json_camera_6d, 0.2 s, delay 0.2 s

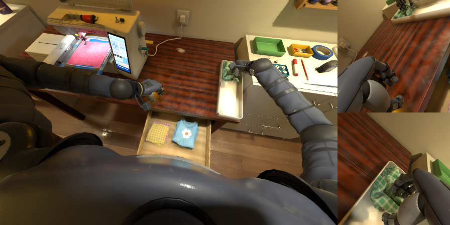R 381 -226 696, 1 31 95, 13 -94 30, 45, tips 15 17 125, 21 77 125, 4 77 125, -13 77 122, -28 79 109. L -59 -79 592, 10 32 94, -70 70 -16, 27, tips 15 -26 124, 21 -68 125, 4 -68 125, -13 -68 121, -27 -70 110. Base. Camera 803, 0 -42 -91
{"right": {"position": [0.381, -0.226, 0.696], "rotation": [-0.991, -0.120, 0.053, 0.131, -0.944, 0.302], "gripper": 0.045, "thumb": [0.015, 0.017, 0.125], "index": [0.021, 0.077, 0.125], "middle": [0.004, 0.077, 0.125], "ring": [-0.013, 0.077, 0.122], "little": [-0.028, 0.079, 0.109]}, "left": {"position": [-0.059, -0.079, 0.592], "rotation": [0.710, 0.639, -0.297, -0.697, 0.699, -0.162], "gripper": 0.027, "thumb": [0.015, -0.026, 0.124], "index": [0.021, -0.068, 0.125], "middle": [0.004, -0.068, 0.125], "ring": [-0.013, -0.068, 0.121], "little": [-0.027, -0.070, 0.110]}, "base": [0.000, 0.000, 0.000]}

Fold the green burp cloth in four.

{"right": {"position": [0.380, -0.216, 0.723], "rotation": [-0.991, -0.123, 0.055, 0.134, -0.942, 0.307], "gripper": 0.045, "thumb": [0.015, 0.016, 0.125], "index": [0.021, 0.077, 0.125], "middle": [0.004, 0.077, 0.125], "ring": [-0.013, 0.077, 0.122], "little": [-0.028, 0.079, 0.109]}, "left": {"position": [-0.059, -0.079, 0.591], "rotation": [0.710, 0.639, -0.297, -0.697, 0.699, -0.162], "gripper": 0.027, "thumb": [0.015, -0.025, 0.124], "index": [0.021, -0.068, 0.125], "middle": [0.004, -0.068, 0.125], "ring": [-0.012, -0.067, 0.121], "little": [-0.027, -0.070, 0.110]}, "base": [0.000, 0.000, 0.000]}
